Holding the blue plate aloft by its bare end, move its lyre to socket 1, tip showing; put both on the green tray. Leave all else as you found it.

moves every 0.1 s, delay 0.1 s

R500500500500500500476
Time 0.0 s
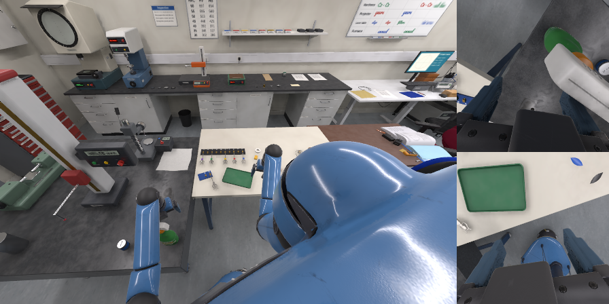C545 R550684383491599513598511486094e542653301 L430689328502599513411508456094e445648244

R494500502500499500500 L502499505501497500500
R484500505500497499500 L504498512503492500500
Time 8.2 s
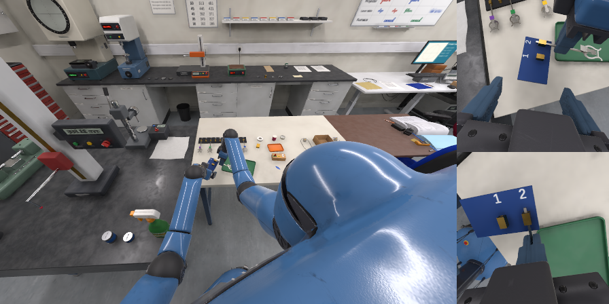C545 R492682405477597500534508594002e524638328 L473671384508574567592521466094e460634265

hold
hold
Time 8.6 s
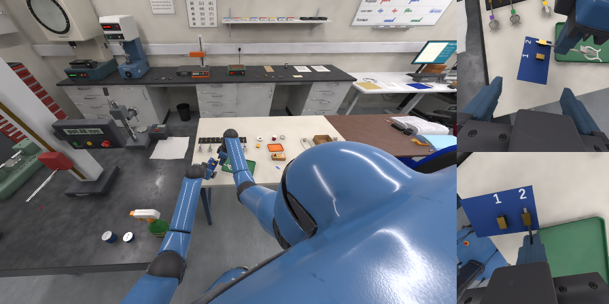C545 R492682405476597500534508594002e524638328 L473671384508574567592521466094e460634265

L502518518
L502517517500501501500
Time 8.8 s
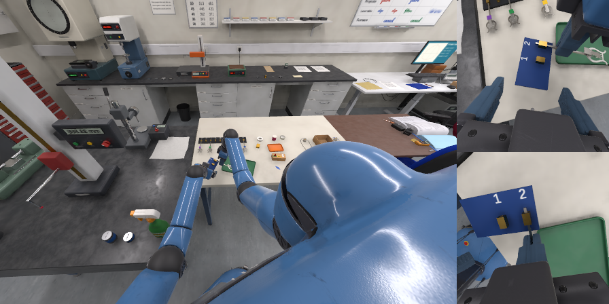C545 R492682405476597500534508594002e524638328 L473675388508574567592521466083e460631268

L502513513
L501509508
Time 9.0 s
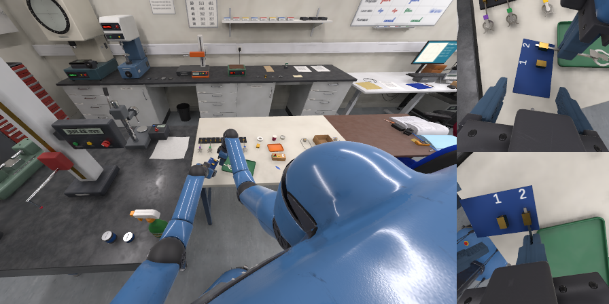C545 R492682405476597500534508594002e524638328 L474679392508574567591522465080e460626272

L500504503
L500500500
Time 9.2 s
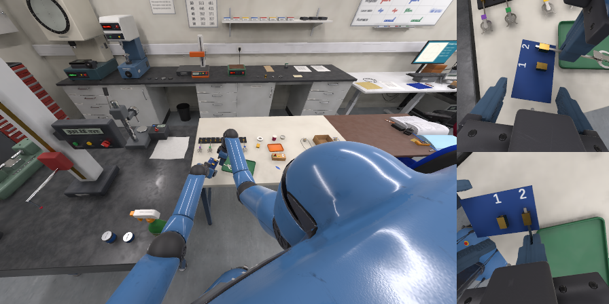C545 R492682405476597500534509594002e524638328 L474681393508574567591522465080e461622276

R500499499 L500499500501500500500
L500500500501500500466
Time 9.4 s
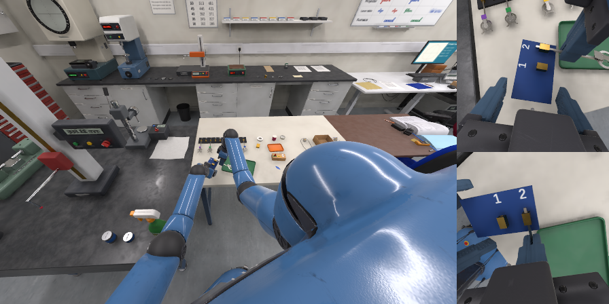C545 R492682405476597500534509594002e524638328 L474681393508574567591522465080e461622276

hold
hold
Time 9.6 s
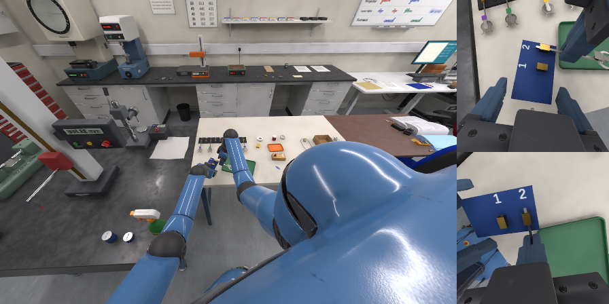C545 R492682405476597500534509594002e524638328 L474681394508573568591522465080e461623276

L500499499
hold
